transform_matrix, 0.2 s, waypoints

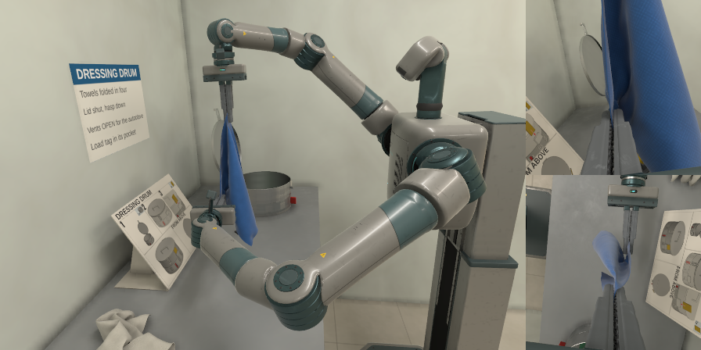R 645 -69 522, 0 0 -100, 100 -1 0, 2. L 681 -31 256, 8 -100 -3, -100 -8 0, 3. Base. Camera 389 971 667, 14 -94 -31, -99 -13 -4
right matrix: 0.006 1.000 -0.005 0.645 1.000 -0.006 0.001 -0.069 0.001 -0.005 -1.000 0.522; gripper: 0.002
left matrix: 0.004 -0.997 0.081 0.681 -0.032 -0.082 -0.996 -0.031 0.999 0.002 -0.033 0.256; gripper: 0.003
base: 0.000 0.000 0.000

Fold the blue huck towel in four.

right matrix: 0.005 1.000 -0.004 0.645 1.000 -0.005 0.001 -0.068 0.001 -0.004 -1.000 0.522; gripper: 0.000
left matrix: 0.003 -0.997 0.080 0.681 -0.033 -0.080 -0.996 -0.031 0.999 0.000 -0.033 0.256; gripper: 0.005
